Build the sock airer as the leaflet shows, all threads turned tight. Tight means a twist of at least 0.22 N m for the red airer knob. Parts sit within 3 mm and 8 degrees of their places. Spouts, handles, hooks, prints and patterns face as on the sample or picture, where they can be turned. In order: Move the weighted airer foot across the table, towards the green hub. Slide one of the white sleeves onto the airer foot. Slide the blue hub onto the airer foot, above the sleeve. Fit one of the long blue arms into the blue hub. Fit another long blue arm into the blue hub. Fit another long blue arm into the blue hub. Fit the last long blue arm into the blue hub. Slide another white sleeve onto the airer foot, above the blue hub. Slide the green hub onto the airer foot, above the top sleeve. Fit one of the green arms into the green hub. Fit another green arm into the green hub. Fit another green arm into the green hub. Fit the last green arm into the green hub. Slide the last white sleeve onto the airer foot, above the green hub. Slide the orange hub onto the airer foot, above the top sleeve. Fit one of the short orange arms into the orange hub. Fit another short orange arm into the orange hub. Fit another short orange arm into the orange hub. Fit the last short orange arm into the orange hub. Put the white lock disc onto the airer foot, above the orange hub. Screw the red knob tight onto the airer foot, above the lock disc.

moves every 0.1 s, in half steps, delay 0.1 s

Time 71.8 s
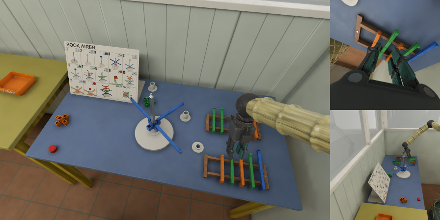C554 R579677320500593463600501500029e591552242

R582512441500516500500
R579514441500516500500
R569512448500514497500
R556510458500512497500e509514461
R540506470500508500500e506512469
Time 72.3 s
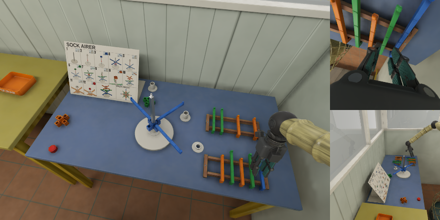C554 R601681305495593465599500486029e596557227

R524502482500504500500e503506480
R509498492e502502493
Re501504499
hold
hold
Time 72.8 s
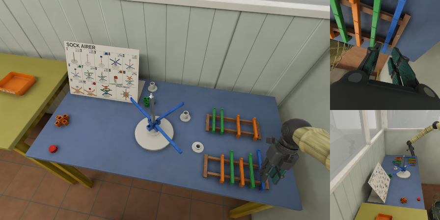C554 R606681301493593465598501483029e596558224

R497500500
hold
R496498501
R496498501
hold
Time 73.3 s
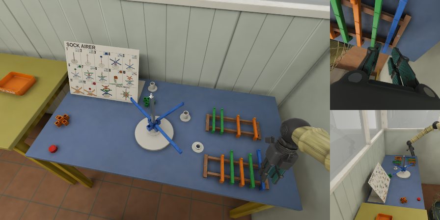C554 R605681301494593465598500483029e596558224

hold
hold
R500512500
R499526501
R499540501
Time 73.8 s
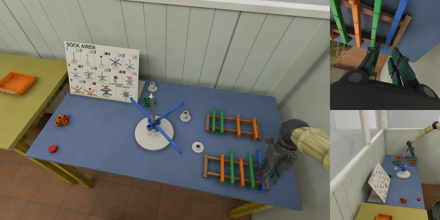C554 R606684301493593465598500483029e596559226

R499544501
R497536500
R500522500
R500510500
hold
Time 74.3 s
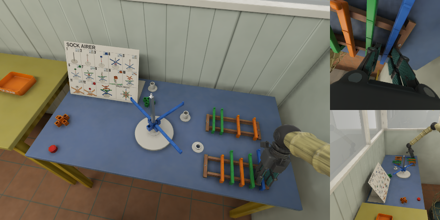C554 R606693302493593465598500483029e595561231

hold
R497498500500500500470
hold
hold
hold
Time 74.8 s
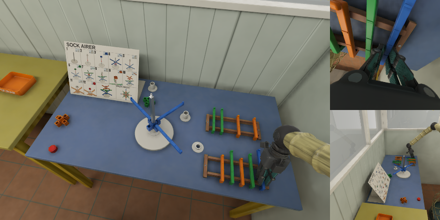C554 R606693302493593465598500483011e595561231

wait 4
R499496499
hold
R500498500
hold
hold
R499486499
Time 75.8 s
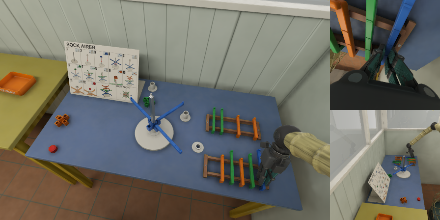C554 R606693302493593465598501483011e595561231

R497472500
R496450501e504484472
R487432504500494500500e505482465
R463426510500480500500e502474473
R436430520499468499500e499472493
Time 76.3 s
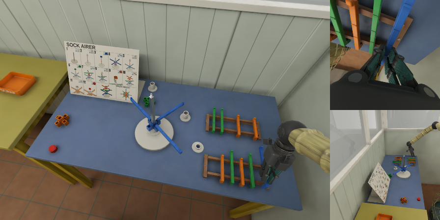C554 R604681302495594465599501486011e596556224

R413450528499458499500
R402466530499452501500
R399474530499448501500
R397474531500448500500e488476542
R397476531500450500500e486482546
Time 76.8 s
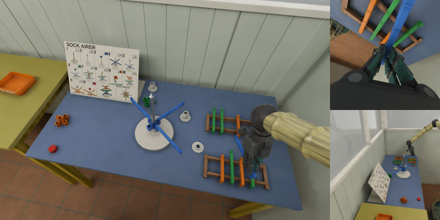C554 R580670309511593466595500530011e593548232

R399478530499450501500e483480552
R400482532499448501500
R403484532500448503500
R400484532501448501500e470476567
R397482531501448501500e469480566
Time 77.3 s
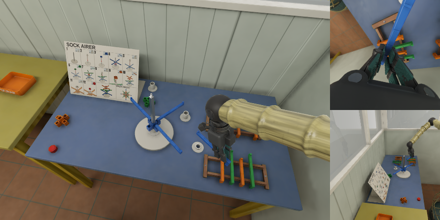C554 R552664318526593475569500572011e587541250

R397484532500450500500e463478571
R399488533500450500500e459482575
R399490533499448501500e457484574
R397490531500448503500e453484572
R397490531501448501500e449482571
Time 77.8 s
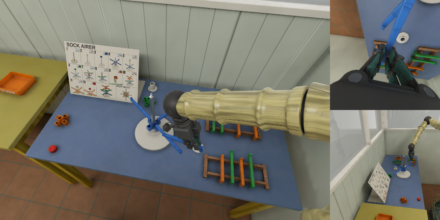C554 R524661327535593490526500596011e575535271

R397492531501448501500e443484571
R396494533499448501500e440486571
R399496533499450501500e442492567
R399498533501450501500e443496562
R399498533501448501500e439494561
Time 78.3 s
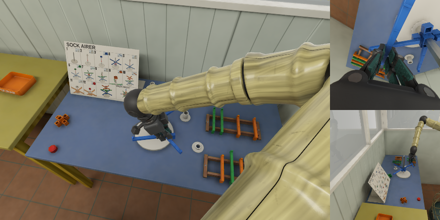C554 R495659336536593508477501597011e558532291

R399500533501448501500e436496558
R409506535501452501500e441500551
R442520541500462503500e458512537
R478530543499474501500e482520522
R503528533501486501500
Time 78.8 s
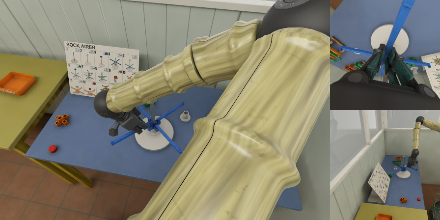C554 R473662346529593522439501579011e544534303

R514520517
R511508509
hold
hold
hold
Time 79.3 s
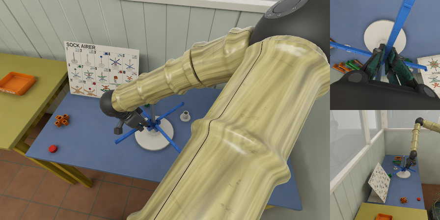C554 R475666350528593524436500577011e545535303

hold
hold
R503500500
hold
hold
R497498500
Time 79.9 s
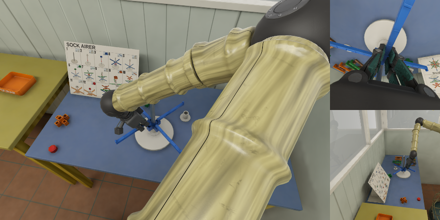C554 R475666350528593523436500577011e545535303

hold
R497502500
R500510500
R500516500
R500518500
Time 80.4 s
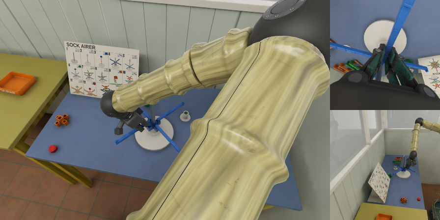C554 R475668350528593523436500577011e545536304

R499518501501500501500e503518503
R499518501e501520504
R499520499501500499500e498516507
R499518499
R499520499
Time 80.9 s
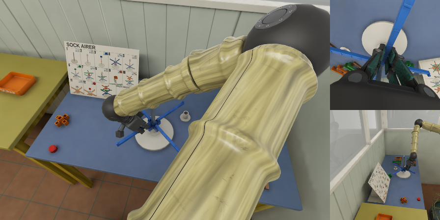C554 R475673350529593525436499577011e544540306

R499524499501500499500
R499526499501500499500
R500524500501500499500
R499522499
R499516499500500500500
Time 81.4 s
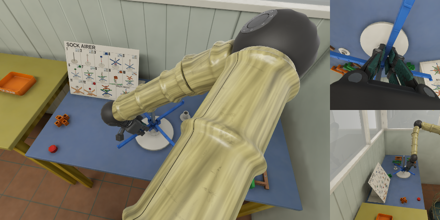C554 R475676350532591527436499577011e541543308

hold
hold
R500508500497500503510
R500502500497500503518e509504495
R500500500
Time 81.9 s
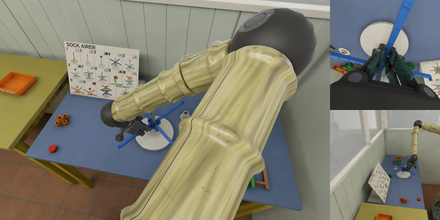C554 R474677350531591527436499577027e541543308

hold
R499496499
R499496499
R497490497
R493480493
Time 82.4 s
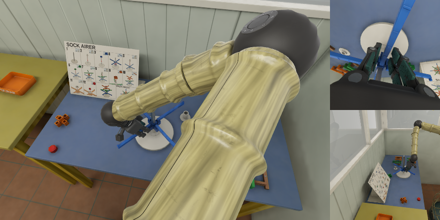C554 R474676350531591527436499577029e542542308

R483460488e496474496
R476444490499502501500e496466493
R477446516493512507500e500472492
R485456553488524514500e504488493
R491472583487532521500e510510496
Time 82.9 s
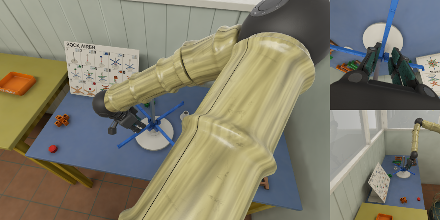C554 R469663353528594520443499582029e542536306

R496482598487534524524e507522502
R499482595487536527500e510532502
R501478591489538527500e514538500
R511500589492538527500e516552502
R519524592494536528500e511566506
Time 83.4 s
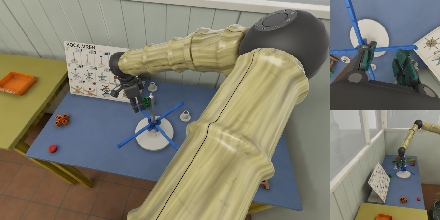C554 R470659379508600502475500597053e544545307

R523538594496536528500e507568507
R525540595499536528500e506572506
R523538594501536527500e500576508
R523538594504536527500e496576507
R522540595506536527500
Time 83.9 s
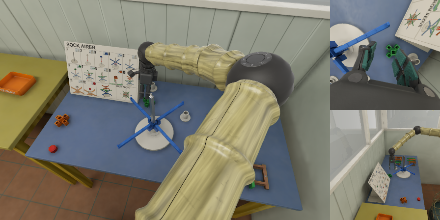C554 R476669405481598501510501600053e544565309

R523540594506536527500
R522534595509536527500e483572508
R522538590512536524500e481574507
R521536583512532522500e479566504
R515532568511526517500e476558509
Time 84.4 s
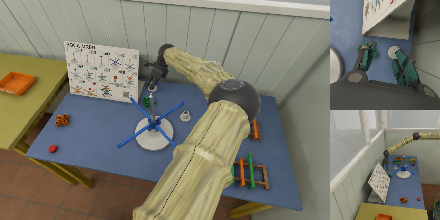C554 R483678430460590517541501591053e538585312

R510520548508520512500e483538505
R505512528506512506500
R503504511504506502500
hold
R499500499
